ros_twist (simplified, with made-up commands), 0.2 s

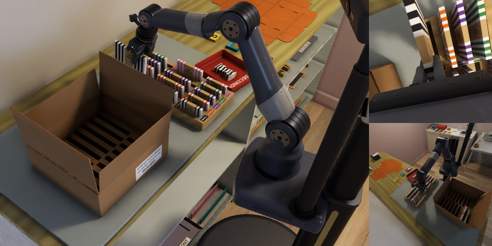R 664 -143 174, 32 -8 -95, -24 -97 0, 14. Base. Camera 66 1012 1121, 23 -68 -70, -93 -37 6

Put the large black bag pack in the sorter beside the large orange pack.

twist: {linear: {x: 0.004, y: -0.050, z: -0.112}, angular: {x: 0.00, y: 0.00, z: 0.00}}
gripper: {position: 0.010}
cmd_vel: {linear: {x: 0.000, y: 0.000}, angular: {z: 0.00}}
